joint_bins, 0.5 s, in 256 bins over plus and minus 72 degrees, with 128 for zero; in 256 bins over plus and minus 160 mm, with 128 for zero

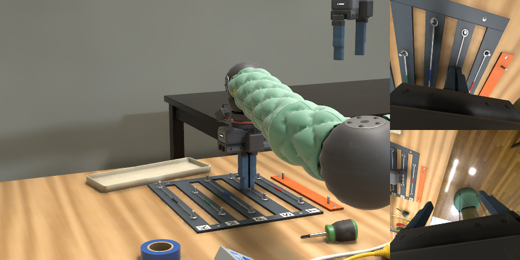R joints 105 20 -84 106 -73 97 -93, 634 97 1129, 0 0 -100, 0 -100 0, 110. L joints 74 60 -73 108 83 -95 12, 739 365 877, 0 0 -100, -56 -83 0, 3. Torso joints 576. Camera 91 1450 1262, 57 -79 -21, -81 -58 -2

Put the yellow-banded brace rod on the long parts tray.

128 128 128 128 128 128 128 255 130 128 130 128 130 125 128 0 128
